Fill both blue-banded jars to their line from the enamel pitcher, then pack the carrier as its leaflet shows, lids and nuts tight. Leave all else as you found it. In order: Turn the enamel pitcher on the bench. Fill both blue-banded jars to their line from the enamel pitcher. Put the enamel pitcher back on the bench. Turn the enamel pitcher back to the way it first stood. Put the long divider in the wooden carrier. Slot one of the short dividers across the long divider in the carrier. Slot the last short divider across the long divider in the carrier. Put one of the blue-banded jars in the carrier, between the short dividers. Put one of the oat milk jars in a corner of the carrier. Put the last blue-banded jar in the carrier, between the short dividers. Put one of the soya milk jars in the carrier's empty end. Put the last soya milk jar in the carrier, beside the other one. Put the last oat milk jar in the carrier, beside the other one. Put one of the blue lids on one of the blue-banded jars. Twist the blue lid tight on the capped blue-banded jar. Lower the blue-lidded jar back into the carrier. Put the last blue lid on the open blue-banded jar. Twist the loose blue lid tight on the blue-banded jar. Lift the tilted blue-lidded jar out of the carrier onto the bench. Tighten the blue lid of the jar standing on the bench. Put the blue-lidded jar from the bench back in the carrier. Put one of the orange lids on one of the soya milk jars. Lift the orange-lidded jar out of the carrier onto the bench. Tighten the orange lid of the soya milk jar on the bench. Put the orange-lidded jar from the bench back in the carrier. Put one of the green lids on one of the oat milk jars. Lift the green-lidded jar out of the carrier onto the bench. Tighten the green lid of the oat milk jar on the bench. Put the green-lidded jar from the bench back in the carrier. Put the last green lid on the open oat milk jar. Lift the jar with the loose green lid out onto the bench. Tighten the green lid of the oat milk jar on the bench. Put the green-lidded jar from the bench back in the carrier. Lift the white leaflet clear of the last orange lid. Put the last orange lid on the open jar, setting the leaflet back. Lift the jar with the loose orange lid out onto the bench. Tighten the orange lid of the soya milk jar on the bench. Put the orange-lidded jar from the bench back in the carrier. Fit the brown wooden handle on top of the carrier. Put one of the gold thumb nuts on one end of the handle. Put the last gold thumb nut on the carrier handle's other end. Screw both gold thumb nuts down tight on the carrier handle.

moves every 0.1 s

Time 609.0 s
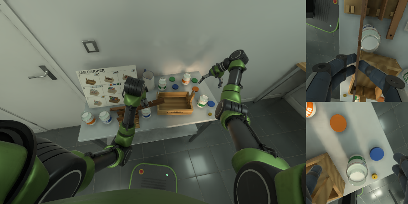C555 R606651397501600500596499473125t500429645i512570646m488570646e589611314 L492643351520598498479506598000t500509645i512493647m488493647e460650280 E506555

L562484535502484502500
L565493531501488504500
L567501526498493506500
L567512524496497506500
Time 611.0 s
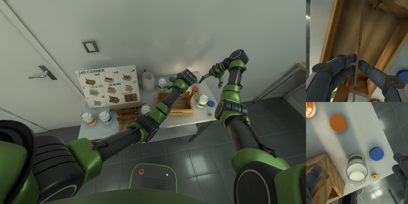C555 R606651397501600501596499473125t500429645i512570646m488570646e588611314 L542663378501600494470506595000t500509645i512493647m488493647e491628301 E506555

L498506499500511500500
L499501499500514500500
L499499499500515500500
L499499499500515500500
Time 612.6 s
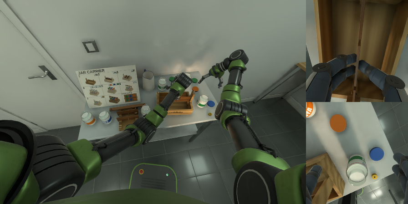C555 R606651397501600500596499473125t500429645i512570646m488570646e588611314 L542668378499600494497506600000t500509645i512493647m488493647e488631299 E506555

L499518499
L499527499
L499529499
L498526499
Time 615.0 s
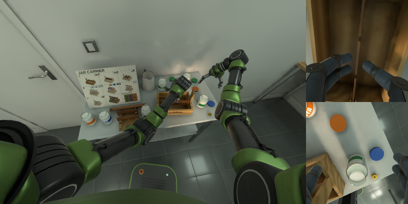C555 R606651397501600500596499473125t500429645i512570646m488570646e588611314 L542673378499600494497506600018t500518645i512483647m488483647e488632299 E506555

L498493501500494494500
R497499499501499500500t500505500i500495500m500495500 L496486503499486489500
R489499503505494498500t500513500i500487500m500487500 L494477506498476481500
R478500508511487496500t500513500i500488500m500488500 L492471508497470476500
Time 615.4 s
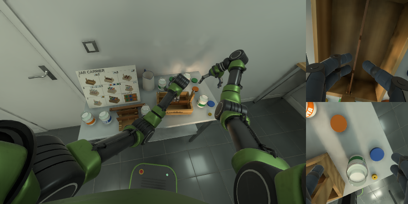C555 R605651398502600502597499475113t500434645i512564647m488564647e588611313 L541669379510599494484508598018t500518645i512483647m488483647e486632299 E506555

R463501515518478494500t500512500i500488500m500488500 L489466509497466473500
R452503519523471492500t500512500i500488500m500488500 L486464510496464472500
R445503522527467491500t500513500i500488500m500488500 L482465510495464472500
R442502522528465490500t500512500i500488500m500488500 L478466510495464472500
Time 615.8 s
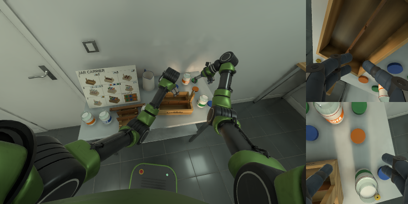C555 R591652405506596527600493504082t500450645i512549647m488549646e580620310 L539658383543590501451522584018t500518645i512483647m488483647e479635300 E506555

R441501521528465489500t500512500i500488500m500488500 L474467510495464472500
R440500520527465488500t500512500i500488500m500488500 L471468509494464472500
R439499518526464488500t500512500i500488500m500488500 L466470508493464472500
R439498516525464487500t500512500i500488500m500488500 L463472507492464472500
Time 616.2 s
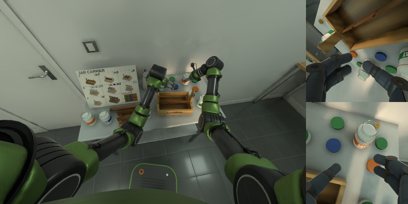C555 R571652413500582558588473539053t500465645i512535647m488535647e570627306 L530646387566572520432547556018t500518645i512483647m488483647e471640298 E506555

R439497514525463487500t500512500i500488500m500488500 L458475505492465472500
R439497511524463486500t500511500i500488500m500488500 L456476504491465471500
R439495507523463485500t500508498i500493499m500494499 L453478502491465471500
R439495504523463484500t500502500i500498500m500498500 L451479501490466471500
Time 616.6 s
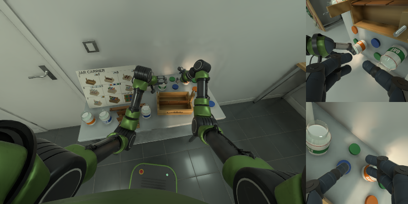C555 R550651418482564575559446560027t500478645i512522647m488522646e563631304 L516637389574551544436574520018t500518645i512483647m488483647e462645293 E506555

R440495500522463484500t500507498i500495499m500495499 L449481499489466471500
R441495497521463484500t500516494i500487496m500487496 L447482498488466471500
R442496493520462483500t500502500i500498500m500498500 L446483497488466471500
R442496491520462482500t500494502i500503501m500503501 L445483496487467471500
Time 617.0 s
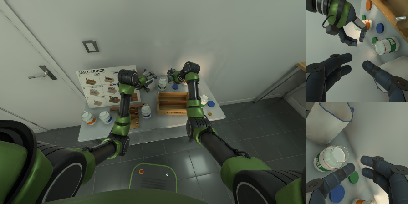C555 R529649418459550576518423560008t500489642i512514644m488514644e556632302 L498631390565534568464593488018t500518645i512483647m488483647e454649287 E506555

R443497487520462482500t500490504 L444484495487467471500
R444498484519462482500i500503501m500503501 L444484494486467470500
R447499481519463482500 L443485493486467470500
R448499479519463481500 L443486493486468471500
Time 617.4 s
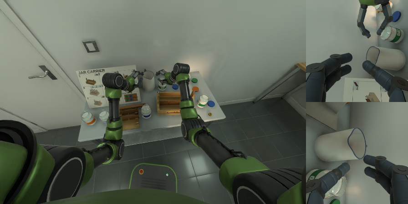C555 R510649413437545563477411540024t500479645i512520646m488520646e550632302 L478625389545527585507594467018t500518645i512483647m488483647e449651282 E506555

R450500476519463481500 L442487492486468471500
R451501474519462481500 L442488491486468471500
R454503472518462481500 L441488490485468470500
R455505470518463481500 L441488489485468469500
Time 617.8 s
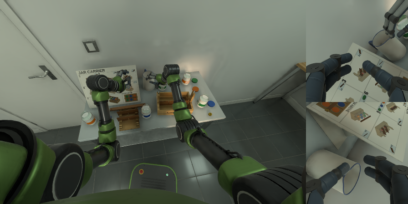C555 R492649404423549542447415502024t500479646i512520646m488520646e544633300 L457621386521530593551577463018t500518645i512483647m488483647e444652280 E506555

R457507468518463480500 L440487489486469469500
R458509466519463480500 L440487488486469469500
R460510464519463480500 L439487487486469469500
R461512463518463481500 L440488486486469468500
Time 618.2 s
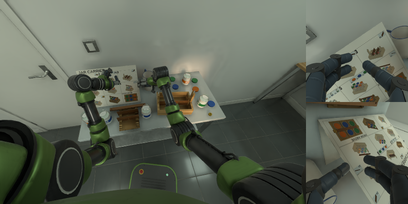C555 R478653393423561520438434459024t500479646i512520646m488520646e537634297 L436618382500543590586546478018t500518645i512483647m488483647e438651281 E506555

R463514461518463481500 L441488485486470468500
R463515461518462481500 L443488484486471469500
R464516459518462481500 L452489486488475474500
R465517459518462480500 L463492489490481480500
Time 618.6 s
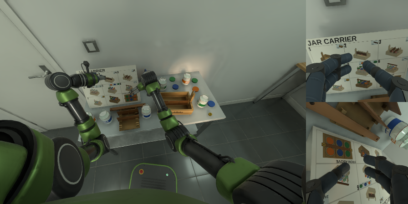C555 R465658379434575501453460422024t500479646i512520646m488520646e531636291 L416614377489559580599510506018t500518645i512483647m488483647e429648285 E506555

R466519458518463480500 L479495493494488488500
R467519458517463480500
R468519458517463480500
R470518460516464480500
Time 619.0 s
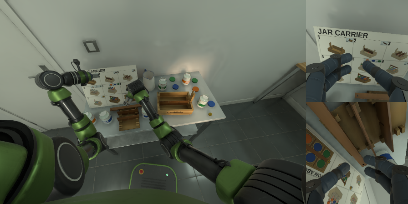C555 R454665365456589494486486402024t500479646i512520646m488520646e525638284 L410613376488564576599500516018t500518645i512483647m488483647e426646287 E506555

R474515466514469483500
R480511474510476487500
R489506484506486493500
R496503492
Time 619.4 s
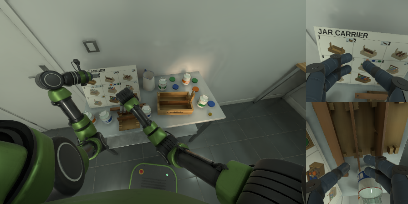C555 R446670356474596495516500401024t500479646i512520646m488520646e521639280 L411613376488564576599500516018t500518645i512483647m488483647e427646287 E506555

hold
R501499499500500500500
L501499498
hold
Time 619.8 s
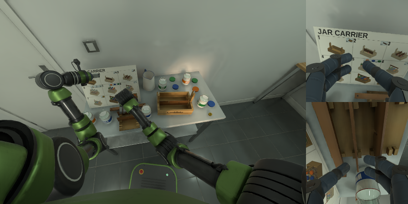C555 R446671355475597496518500402024t500479646i512520646m488520646e521639279 L411613376488564576599500516018t500518645i512483647m488483647e426646287 E506555

hold
R502500499
R503500499 L502499498
hold
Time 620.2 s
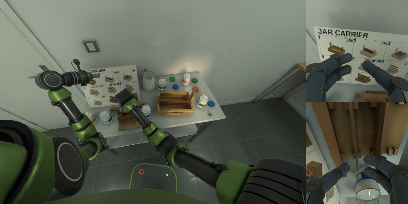C555 R446671355475597496518500402024t500479646i512520646m488520646e521639279 L411613376488564576599500516018t500518645i512483647m488483647e427647286 E506555

hold
hold
L501499499
hold
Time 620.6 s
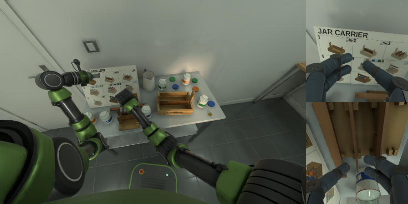C555 R446671355475597496517500402024t500479646i512520646m488520646e521639279 L411613376488564576599500516018t500518645i512483647m488483647e427647286 E506555

R501504499t500501500i500499500
R502514499t500505498i500497499m500497499
R502523499t500501500i500499500m500499500
R502527499t500504498i500497499m500497499
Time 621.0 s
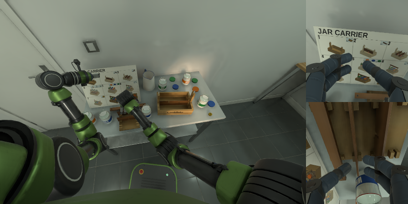C555 R447675355475597495518500402020t500482645i512518646m488519646e522640279 L411613376488564576599500516018t500518645i512483647m488483647e427647286 E506555

R501521499t500507498i500495499m500495499
R501512499t500500501i500500501m500501500
R501504499t500502500i500498500m500498500
Rt500498502i500501501m500501501
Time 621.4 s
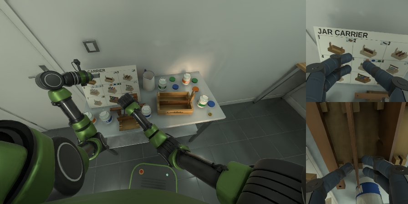C555 R447680355475597495518500402015t500484644i512516646m488517646e522641278 L411613376488564576599500516018t500518645i512483647m488483647e427647286 E506555

Rt500503499i500497499m500497500
Rt500503501i500496501m500497501
Rm500496501
Rt500503501i500496501m500496501
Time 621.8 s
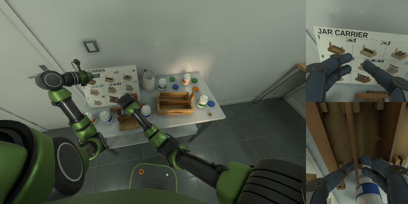C555 R447681355475597496517500402010t500487645i512513647m488514647e522641278 L411613376488564576599500516018t500518645i512483647m488483647e427647286 E506555

Rt500504500i500494500m500495500
Rt500505500i500494499m500494499
Rt500505500i500494499m500494499
Rt500499500i500499500m500495500
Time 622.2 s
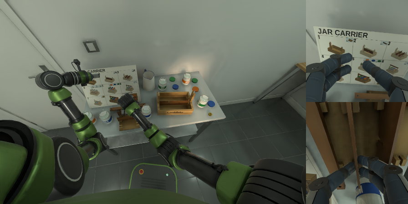C555 R447680355475597496517500402001t500490646i512509647m488509647e522641278 L411613376488564576599500516018t500518645i512483647m488483647e427647286 E506555

Rt500503498i500497498m500498499
Rt500508496i500494497m500496497
Rt500512494i500492496m500494496
Rt500511495i500492497
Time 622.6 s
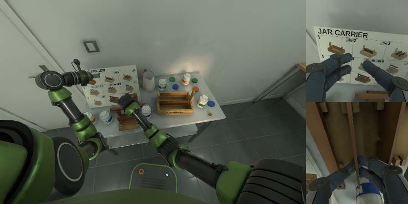C555 R447681355475597496517500402000t500491645i512508646m488508646e522641278 L411613376488564576599500516018t500518645i512483647m488483647e427647286 E506555

hold
Rm500493497
hold
hold
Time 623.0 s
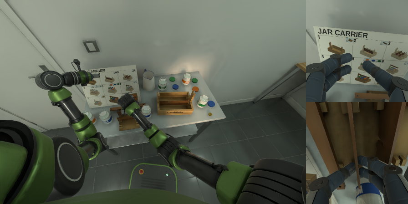C555 R447681355475597496517500402000t500492645i512508646m488508646e522641278 L411613376488564576599500516018t500518645i512483647m488483647e427647286 E506555

R501489500
R502478501501500501500
R504466506503499501500
R509461512506498502500
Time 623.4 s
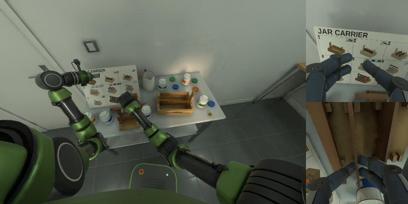C555 R447675356474597497518501402000t500492645i512508647m488508646e522640278 L411613376488564576599500516018t500518645i512483647m488483647e427647286 E506555

R518453520508501502500
R528448525509505503500
R539445526508513503500
R547446523505519502500
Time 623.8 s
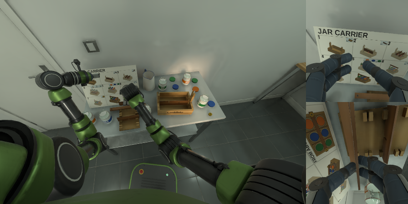C555 R455658364471596507513511401000t500492645i512508647m488508646e524640281 L411613376488564576599500516018t500518645i512483647m488483647e427647286 E506555

R554448518502524502500
R557450514501526502500
R560454511501527502500
R563457510501527501500t500509496i500491496
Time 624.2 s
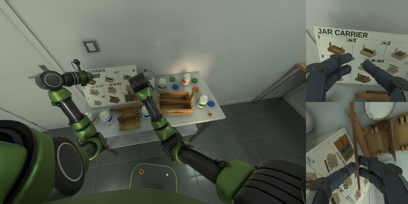C555 R474641370472594518484514402000t500492645i512508647m488508646e527639284 L411613376488564576599500516018t500518645i512483647m488483647e427647286 E506555

R566462509501526502500
R569468509500526502500
R573478510500526503500
R574488512500527503500
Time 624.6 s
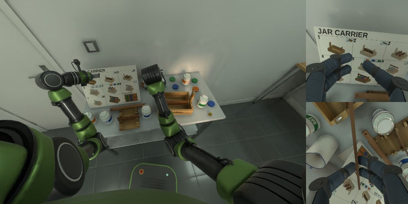C555 R496630374476593527454513412000t500492645i512508646m488508646e532639288 L411613376488564576599500516018t500518645i512483647m488483647e427647286 E506555

R575501513499527504500
R573513514498526504500
R570526514495525504500
R565535513494524504500
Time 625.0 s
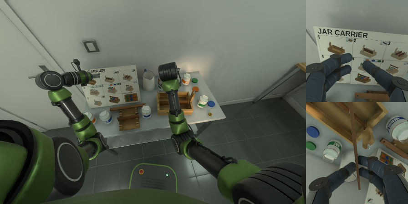C555 R521633379480593531429508430000t500492645i512508646m488508646e541640289 L411613376488564576599500516018t500518645i512483647m488483647e426647286 E506555

R561543512492523504500
R558548511490522504500
R554549509490520503500
R548547508490517503500
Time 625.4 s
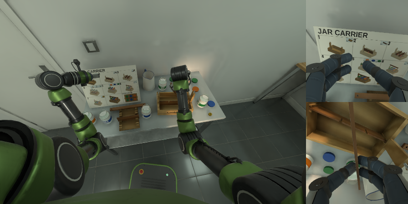C555 R541648384483595526413498451000t500492645i512508646m488508646e549642289 L410613376488564576599500516018t500518645i512483647m488483647e426647286 E506555

R533541505493512502500
R519533502496507501500
R507520500
hold
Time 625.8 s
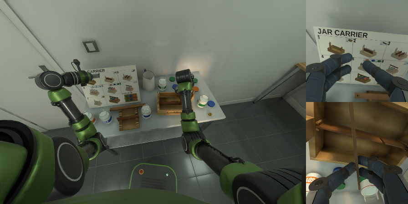C555 R550661385484596521408493461000t500492645i512508646m488508646e552642288 L410613376488564576599500516018t500518645i512483647m488483647e426647286 E506555

hold
hold
hold
R501504499500501500500
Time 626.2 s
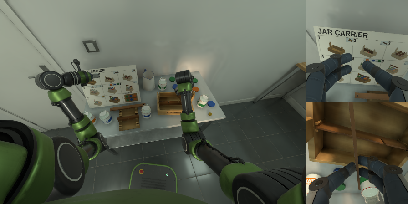C555 R550662385484596521408493461000t500492645i512508646m488508646e552643288 L410613376488564576599500516018t500518645i512483647m488483647e426647286 E506555

R502507498499501500500
R502511498498502500500
R502510498498502501500
R502507498499506501500
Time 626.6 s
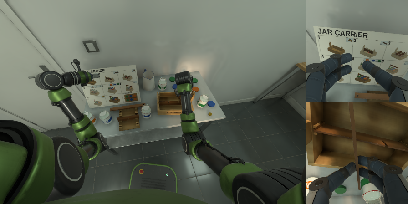C555 R550665385484597520407493463000t500492645i512508646m488508646e552643288 L410613376488564576599500516018t500518645i512483647m488483647e426647286 E506555

R503504499500510500500
R504501499500515500500
R504500500500517500500
R504500500500517500500
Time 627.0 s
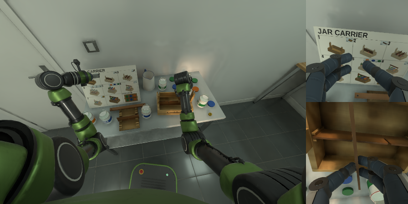C555 R551666385487597522403492477000t500492645i512508646m488508646e551642289 L410613376488564576599500516018t500518645i512483647m488483647e426647286 E506555

R504501500500515500500
R504502499500512500500
R503504499500510500500
R502504498
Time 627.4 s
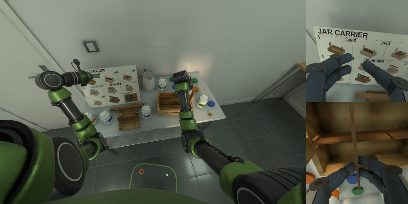C555 R552667385491597524401492493000t500492645i512508646m488508646e551641290 L410613376488564576599500516018t500518645i512483647m488483647e426647286 E506555

hold
hold
R501499499
hold
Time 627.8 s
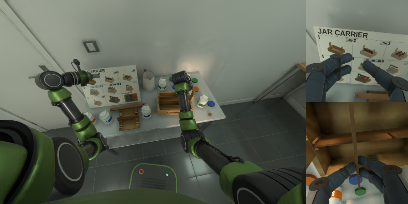C555 R553668385491597524400492495000t500492645i512508646m488508646e551641290 L410613376488564576599500516018t500518645i512483647m488483647e426647286 E506555

R501500499
R501506499
R501513499
R501516499
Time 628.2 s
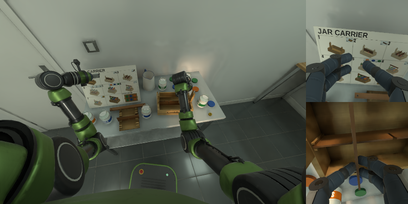C555 R553669385491597524400492495000t500492645i512508646m488508646e551642290 L410613376488564576599500516018t500518645i512483647m488483647e426647286 E506555

R501516499
R501513499i500490495m500494498
R501511499
R501507498
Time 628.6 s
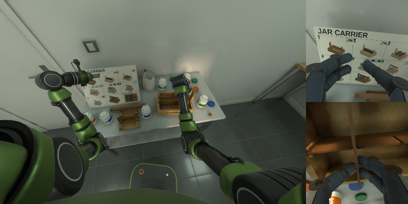C555 R553675385491597524400492495000t500492645i512507646m488508646e551642289 L410613376488564576599500516018t500518645i512483647m488483647e426647286 E506555

hold
hold
hold
R501506499
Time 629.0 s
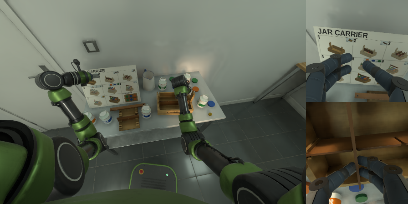C555 R553676385491597524400492495000t500492645i512507646m488508646e551643288 L410613376488564576599500516018t500518645i512483647m488483647e426647286 E506555

R501513499
R501517499
R501515498t500507497i500493497m500495498
R501510498t500502499i500498499m500498499
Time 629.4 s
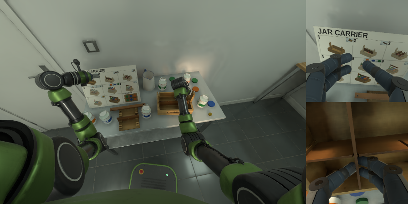C555 R553680385491597524400492495000t500492645i512508646m488508646e551643287 L410613376488564576599500516018t500518645i512483647m488483647e426647286 E506555

Rt500499500i500501500m500501500
Rt500498500i500502500m500502500
Rt500497500i500503500m500503500
Rt500496500i500504500m500504500
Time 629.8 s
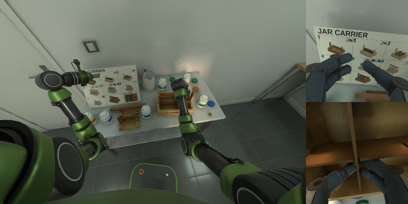C555 R553682385491597524400492495004t500489645i512510646m488511646e551643287 L410613376488564576599500516018t500518645i512483647m488483647e426647286 E506555

Rt500493500i500507500m500506500
hold
hold
hold
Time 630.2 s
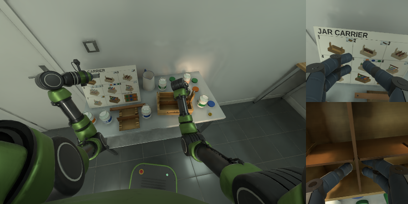C555 R553682385491597524400492495016t500483645i512516646m488516646e551643287 L410613376488564576599500516018t500518645i512483647m488483647e426647286 E506555

R500498500t500499500
R500491500
R500482499t500500501
R501476499
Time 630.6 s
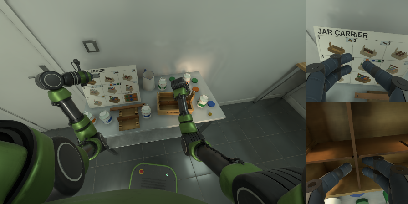C555 R553679385491597524400492495018t500482645i512517646m488516646e551643287 L410613376488564576599500516018t500518645i512483647m488483647e426647286 E506555

R501477499
R501484499
hold
hold
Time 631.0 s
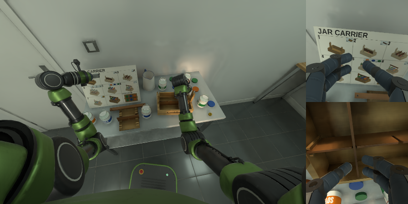C555 R553673385491597524400492495017t500482646i512517646m488516646e551642289 L410613376488564576599500516018t500518645i512483647m488483647e426647286 E506555

hold
R492490498499493501500
R481479497498484501500
R466464496498471501500
